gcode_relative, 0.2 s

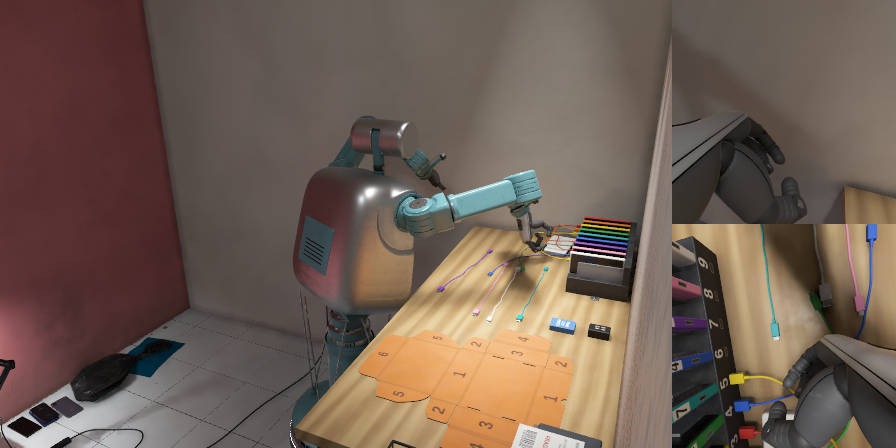R 656 -274 76, 78 -45 -43, -47 2 -88, 10, tips 17 29 107, 17 65 108, 6 43 74. L 549 153 189, 57 -24 -79, -40 -92 0, 10, tips 17 -29 106, 17 -65 108, 6 -43 74. Base. Camera -854 -1411 804, 47 81 -34, 85 -52 -5

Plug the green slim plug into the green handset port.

T1 G91 G1 X-15.6 Y1.7 Z-2.1 A2.0 B11.7 C-7.2 S10.4
T2 G91 G1 X0.0 Y0.0 Z0.0 A0.0 B0.0 C0.0 S10.6
